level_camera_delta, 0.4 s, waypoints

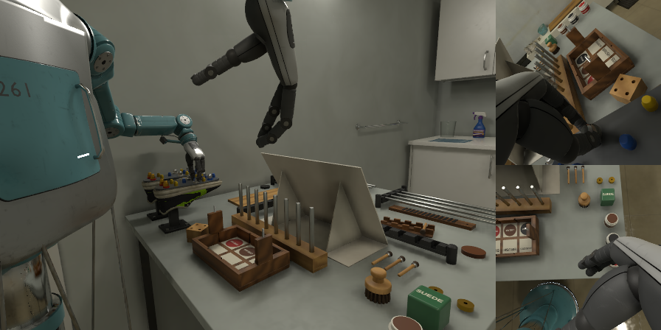R -19 -8 394, -68 66 32, 71 70 10, 96, tips 15 -12 123, 21 106 124, 4 106 125. L -202 232 1032, 1 100 0, -67 0 74, 3, tips 22 -34 124, 16 -59 125, 7 -45 62. Base. Camera 416, -1 18 98, 100 4 0

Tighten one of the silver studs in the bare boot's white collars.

R500500500t500500500i500500500 L499500499500508501497t492472488i505527487m500500500 B500500500
